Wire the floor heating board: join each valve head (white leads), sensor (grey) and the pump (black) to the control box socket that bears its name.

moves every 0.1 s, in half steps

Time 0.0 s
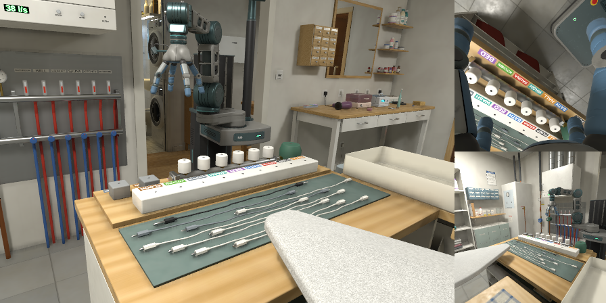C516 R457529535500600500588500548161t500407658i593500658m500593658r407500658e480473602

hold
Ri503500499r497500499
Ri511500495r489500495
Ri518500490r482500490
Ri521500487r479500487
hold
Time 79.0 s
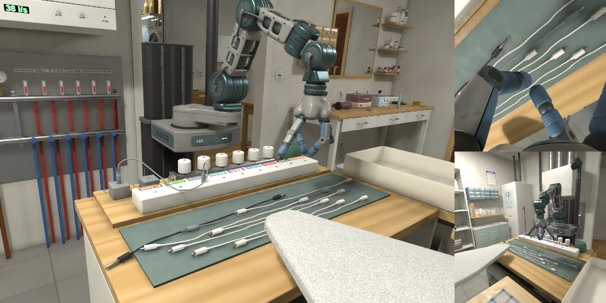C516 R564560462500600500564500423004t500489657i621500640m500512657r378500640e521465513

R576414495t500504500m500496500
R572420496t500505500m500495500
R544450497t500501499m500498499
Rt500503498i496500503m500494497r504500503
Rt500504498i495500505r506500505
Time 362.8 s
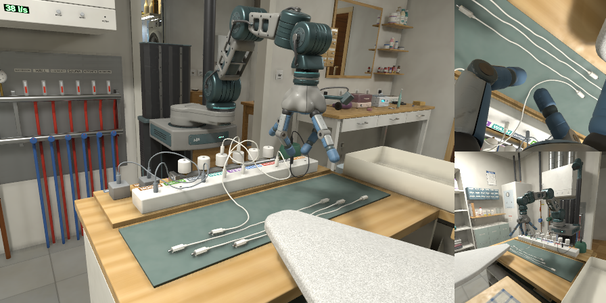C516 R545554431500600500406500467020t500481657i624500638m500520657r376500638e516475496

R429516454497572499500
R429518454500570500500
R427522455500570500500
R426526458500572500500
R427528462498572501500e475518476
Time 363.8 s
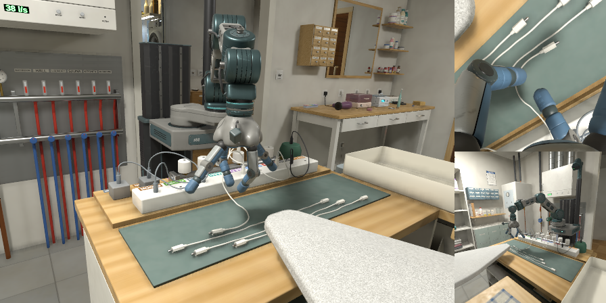C516 R506572413500600500441500581020t500481657i624500638m500520657r376500638e501483482

R450582475500542500500
R466588477498528501500
R487580487498514501500
R498564497
R500536500
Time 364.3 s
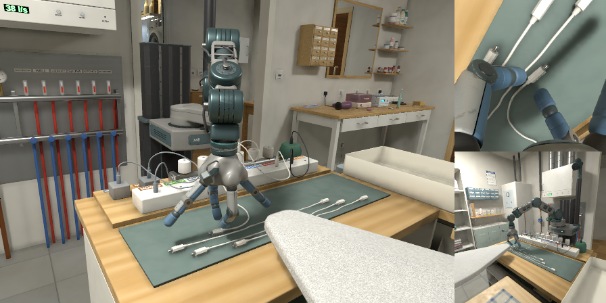C516 R500592410500600501457499590020t500481657i624500638m500520657r376500638e497493473

R500512500
hold
hold
hold
R498510504
R494520506
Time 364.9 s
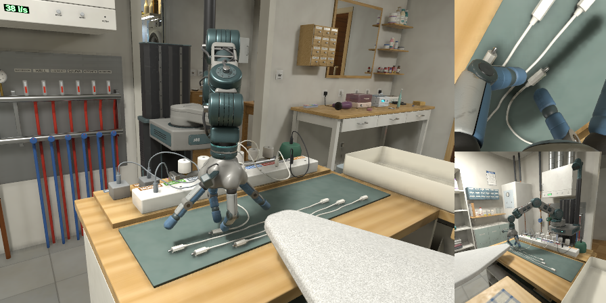C516 R500593410500600500457500590020t500481657i624500638m500520657r376500638e497494473

R494522506
R499516503
R502508496
R504502492
R505498489
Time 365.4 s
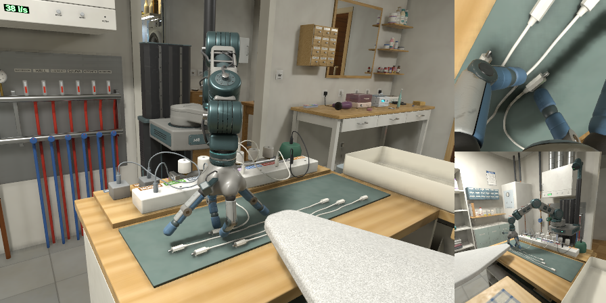C516 R500597410500600500457500590020t500481657i624500638m500520657r376500638e497496472

R505498489
R500500500
R497504509
R497508509t500500501
R498512504
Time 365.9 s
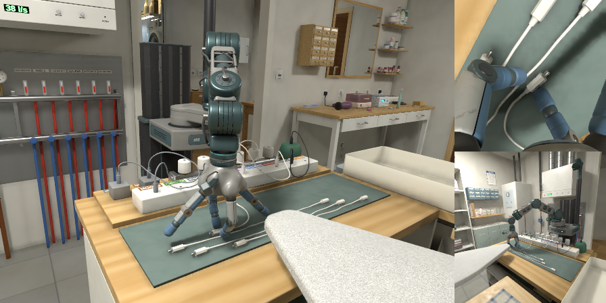C516 R500598410500600500457500590020t500480657i624500638m500519657r376500638e497496472

hold
hold
hold
R500500500
R500498500
R497496502t500500499
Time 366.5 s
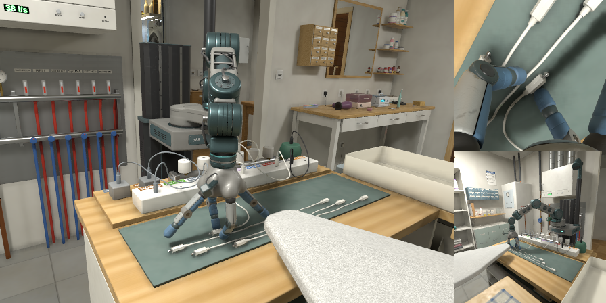C516 R500598410500600500457500590020t500480658i624500638m500520657r376500638e497496472

R496498505
R498502504
R501504502
hold
hold
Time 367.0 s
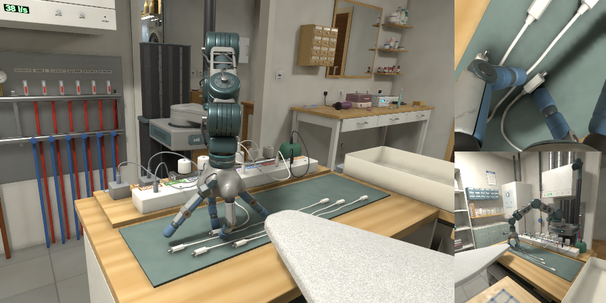C516 R499599411500600500457500590020t500481657i624500638m500520657r376500638e497496472

Rt500500501
hold
hold
Rt500505500m500496500
hold
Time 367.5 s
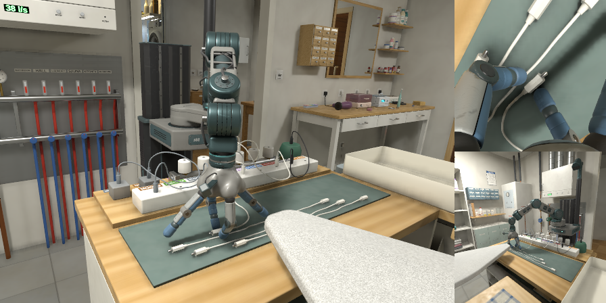C516 R500598411500600500457500590019t500481658i624500638m500519657r376500638e497496472

R498502501m500496500
Rt500502499i499500501m500498499
Rt500504498i495500504m500496498r503500502
Ri493500506r504500504
Ri493500506r506500505
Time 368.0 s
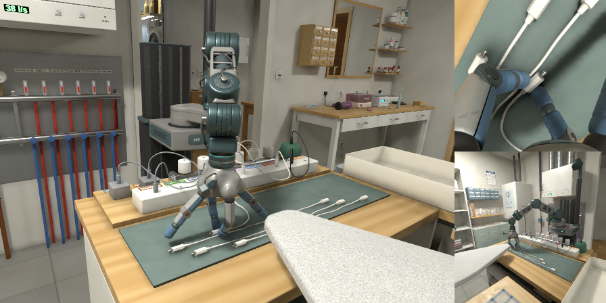C516 R499599411500600500457500590009t500487657i620500641m500515656r378500640e497496472

Ri495500504r507500505
Ri494500504r505500504
Ri495500504r506500504
hold
hold
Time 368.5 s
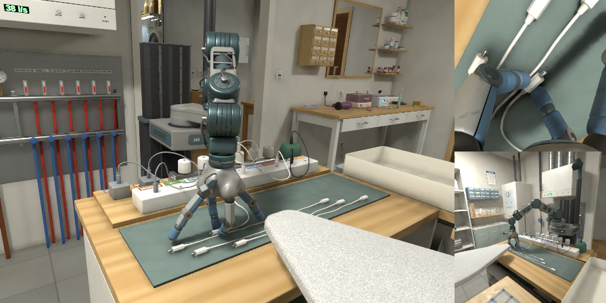C516 R499599411500600500457500590009t500487656i613500647m500515656r387500647e497496472

R500494500r502500501
R500488500
R500476500i501500499
R500462500
R498440504
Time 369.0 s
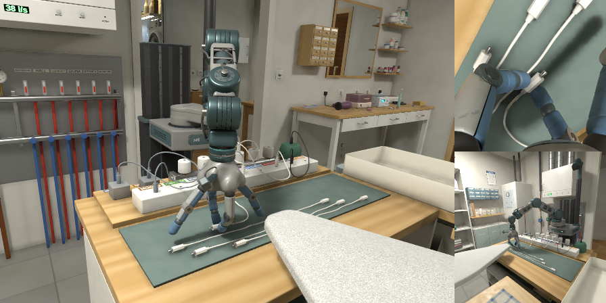C516 R499594411500600500457500590009t500487656i613500647m500515656r389500648e497493473

R493420507503502501500i499500501
R474414522508506502500
R456422539514512503500
R439436553519516504500i501500499
R432450560523516506500i502500498
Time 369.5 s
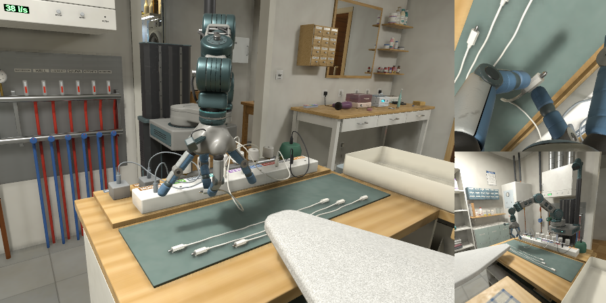C516 R491574418498600508464492593009t500487656i612500648m500515656r389500648e493482480

R428462565526518507500
R425472569526518507500i499500501
R423490568525518510500
R428512565524518511500
R451544545517512508500i501500499
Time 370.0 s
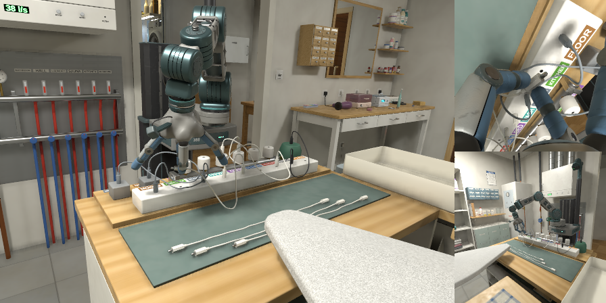C516 R472569436495596529480471594009t500487656i612500648m500515656r389500648e487478482

R472568526511506505500i503500498
R489566512i502500498
R498552504
R500536500
R502528499500500500500i497500502
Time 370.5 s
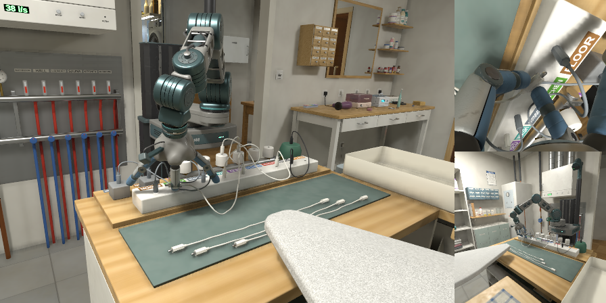C516 R468583440494594534483466592009t500487656i614500646m500515656r389500648e485484477

R499520498
R499514503498500501500
R501508504497498509500
R502510503496494519500
R505510504495490529500
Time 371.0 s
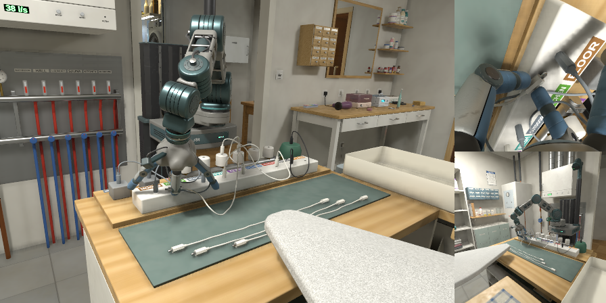C516 R468586440487594532484466593009t500488656i611500648m500515656r389500648e488485477

R507508503494486535500
R508508504493482543500
R508508504493482548500
R506508506492484546500
R505508504492486539500
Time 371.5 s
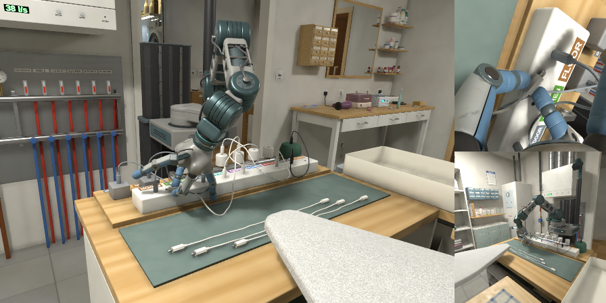C516 R469587440451584522484466593010t500487657i611500648m500515656r389500648e505488478

R501506502497490524500
R498504501
R499492498
R501484497498500501500
R502486496
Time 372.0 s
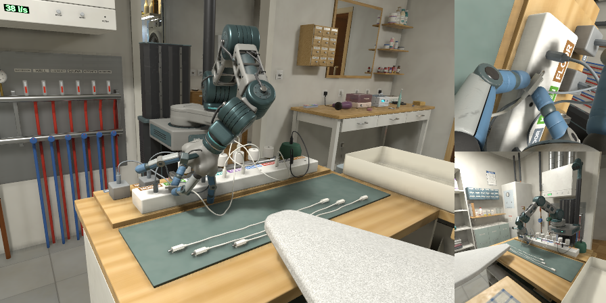C516 R469585440441579519484466593010t500487657i611500648m500516657r389500647e509490478

R502494499
R500498500
hold
hold
R499462503501500497500t500504498i498500501m500493497r501500501
R498424508498502494500t500505498i494500503m500492497r503500502
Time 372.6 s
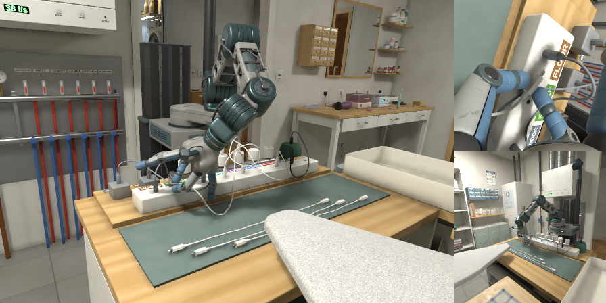C516 R470582440442579518483466593010t500487657i611500649m500515656r389500648e509488479

R498410523493506483500i493500504r505500503
R498418537490508471500i493500504r506500504
R496436548489510462500i494500503m500492496r506500503
R497452553488512457500i494500503r505500503
R498466554489514454500i495500503r505500503
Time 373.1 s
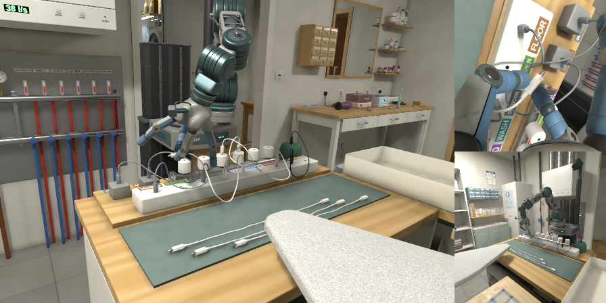C516 R470563450466593514483479596009t500487657i601500654m500515657r396500652e499469501

R498472554490514452500
R497476557491516451500r505500503
R496480555491516451500
R498484554492516452500
R498486554494514451500
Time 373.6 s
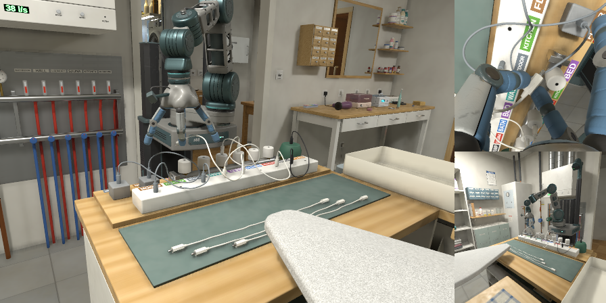C516 R471557464508599507490494599009t500487657i598500656m500515657r402500656e490461520

R496490555496514450500
R496494555497514449500
R496502555497514449500
R498512554497514449500
R498538547499512455500
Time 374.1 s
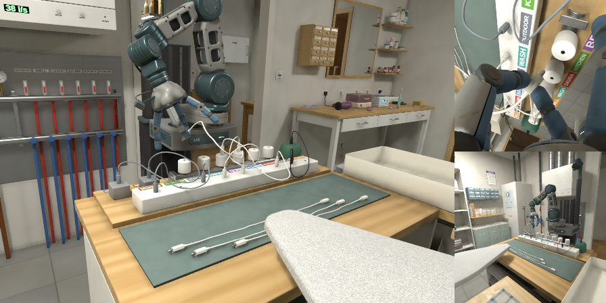C516 R471556479549587499501500600009t500487657i598500656m500515657r403500656e478460519

R498562537499510462500
R498570523500506478500e424532476
R499562510502502492500e453530483
R502538503
R500514500
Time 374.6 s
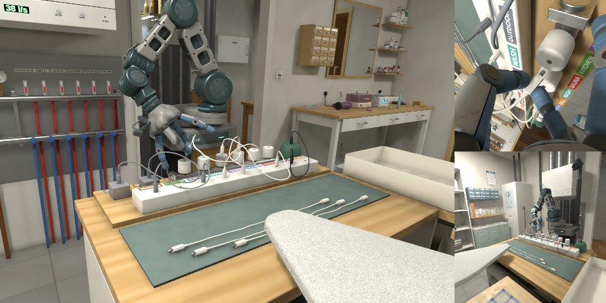C516 R472571484565576496506500600009t500487657i598500656m500515657r403500656e461466514

hold
hold
hold
hold
hold
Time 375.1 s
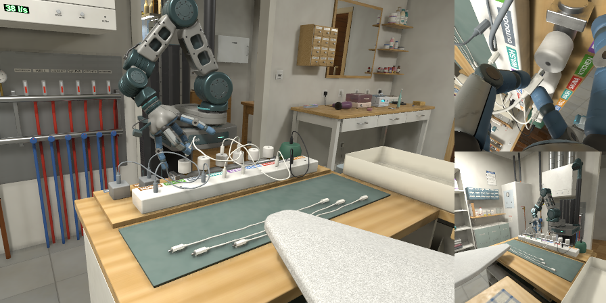C516 R472571484564577496506500600009t500487657i598500656m500515657r403500656e462466514

hold
hold
hold
hold
hold
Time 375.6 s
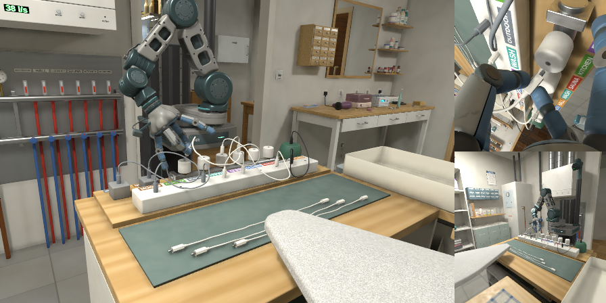C516 R472571484564577496506500600009t500487657i598500656m500515657r403500656e462466514

R498506497t500506497m500491495
R495512496t500507497m500490495
R493514497
R496510501m500490495
R498506501
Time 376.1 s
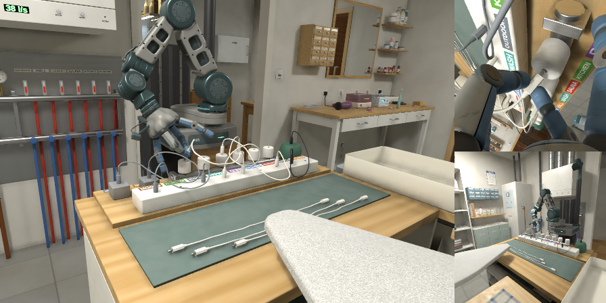C516 R471574483564577496506500600008t500487657i598500656m500514657r403500656e460468513

R497502499
R496502501
R493500500
R491500501
R491500501
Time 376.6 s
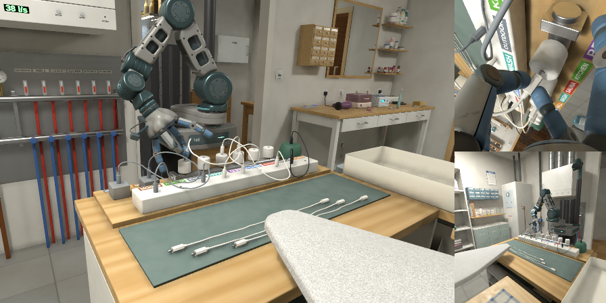C516 R469574483564577496506500600008t500487657i598500656m500514657r403500656e459468512

R491502501
R493502500
hold
hold
hold
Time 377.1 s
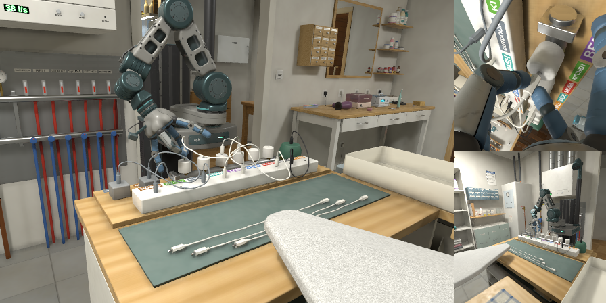C516 R468574484564577496506500600008t500487657i598500656m500514656r403500656e458468512

hold
hold
hold
hold
R498502501t500509495i501500499m500486493r498500499
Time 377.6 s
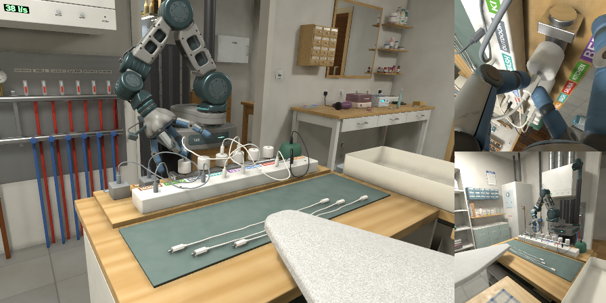C516 R468574484564577496506500600008t500487657i598500656m500514656r403500656e458468512

Rt500517490i504500498m500475485r496500498
R498504501t500523485i503500499m500467476r497500498
R501508502i501500500r500500499
R501510502t500522485i498500501m500467475r502500501
R500512500i499500500
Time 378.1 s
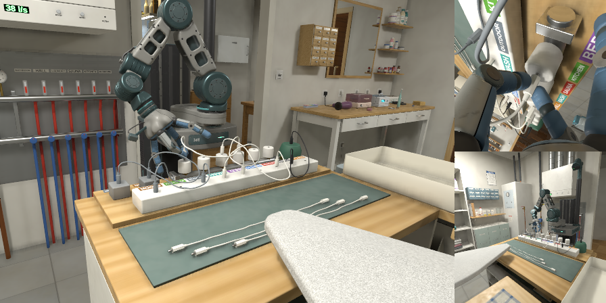C516 R468575484564577496506500600006t500489656i600500655m500514656r401500655e458468512

R500514500i499500500
R500514500t500521486i498500501r501500501
R502514499
R502508499
R500502500
